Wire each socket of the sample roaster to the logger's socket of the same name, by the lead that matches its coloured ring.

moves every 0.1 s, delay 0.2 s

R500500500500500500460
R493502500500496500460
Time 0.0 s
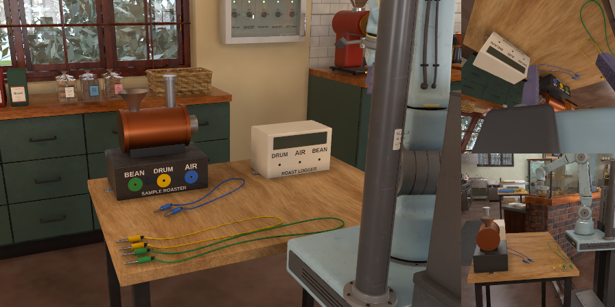C517 R590549568491599513481512403072e590472484

R482506499500490499460
R469511498499481498460
R459514497499470498471
R453515497500463498500
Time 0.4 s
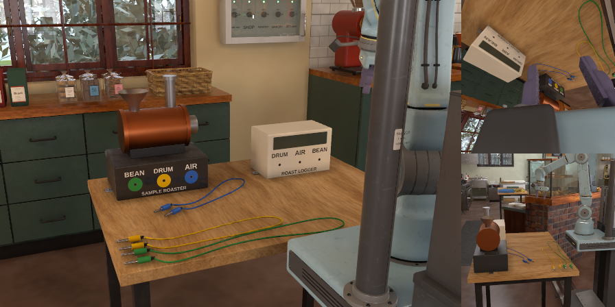C517 R583552567490599512496511401038e590472485

R451516496500459498500
R451516496500458499500
R452516496500459500500
R452515495500459501500
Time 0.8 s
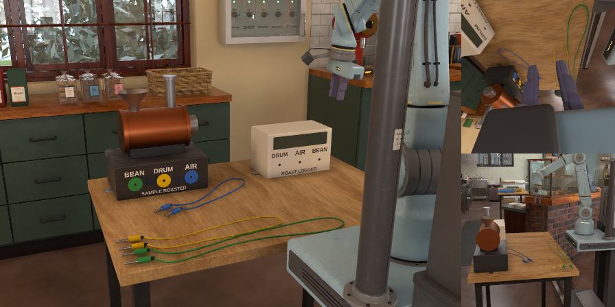C517 R562558566488599505553510416023e586473492

R452516495500459502500
R452516496501458503500
R453516495501458503500
R454516494502459504500
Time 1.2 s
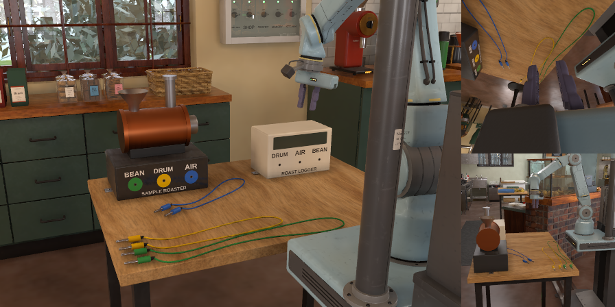C517 R542565564486599497592512462023e581476502

R454517495502459505500
R455517495502460506500
R454518495502459506500
R455518495502459507500
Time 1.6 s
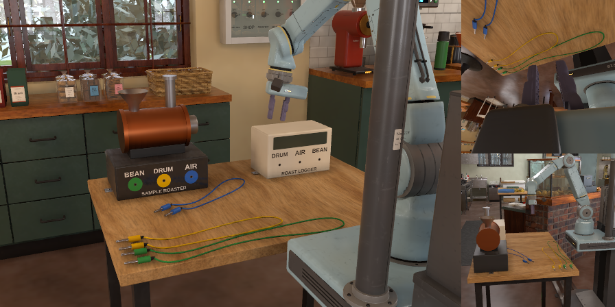C517 R522573562483598489596519522023e575481513

R457518496502460508500e488521534
R457519496503460509500
R458520496503460510500
R458520496503460510500
